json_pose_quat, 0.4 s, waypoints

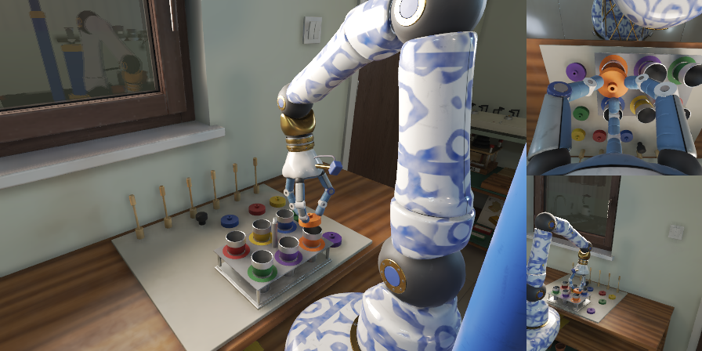R 341 -74 140, -21 0 -98, 47 88 -10, 35, tips 0 -26 145, 22 13 145, -22 12 145. Base. Camera -76 410 522, 69 -59 -42, -65 -76 0
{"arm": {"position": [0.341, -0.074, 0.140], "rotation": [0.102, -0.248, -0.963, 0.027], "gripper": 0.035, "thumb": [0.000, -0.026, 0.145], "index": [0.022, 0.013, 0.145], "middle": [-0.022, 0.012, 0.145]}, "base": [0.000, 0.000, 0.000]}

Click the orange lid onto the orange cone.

{"arm": {"position": [0.339, -0.073, 0.137], "rotation": [0.106, -0.248, -0.962, 0.034], "gripper": 0.020, "thumb": [0.000, -0.022, 0.144], "index": [0.017, 0.010, 0.143], "middle": [-0.016, 0.010, 0.143]}}
